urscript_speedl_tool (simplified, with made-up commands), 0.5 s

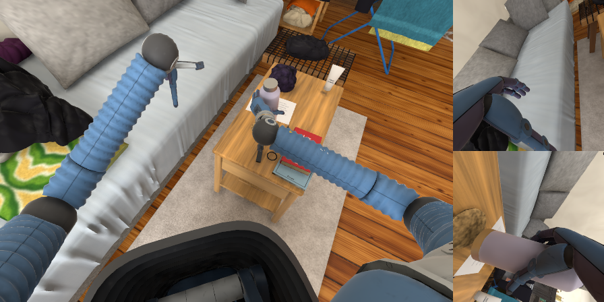R 219 673 655, 65 41 65, -69 -5 72, 76, tips 15 -5 143, 23 87 142, 6 86 142, -10 82 138. L -155 570 612, 0 100 0, 28 0 -96, 116, tips 15 27 139, 23 -111 142, 6 -111 142, -11 -111 137. Camera 815, 5 84 54, 100 -6 0

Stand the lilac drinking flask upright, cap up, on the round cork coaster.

right: speedl(in_tool([0.039, 0.002, 0.005, -0.05, -0.10, -0.11]), a=5)
right: rq_move(121)
right: set_thumb([0.000, -0.002, -0.001])
right: set_index([0.000, 0.000, 0.000])
right: set_middle([0.000, 0.000, 0.000])
right: set_ring([0.000, 0.000, 0.000])
left: speedl(in_tool([0.000, 0.000, 0.000, 0.00, 0.00, 0.00]), a=5)
left: rq_move(0)
left: set_thumb([0.000, 0.000, 0.000])
left: set_index([0.000, 0.000, 0.000])
left: set_middle([0.000, 0.000, 0.000])
left: set_ring([0.000, 0.000, 0.000])
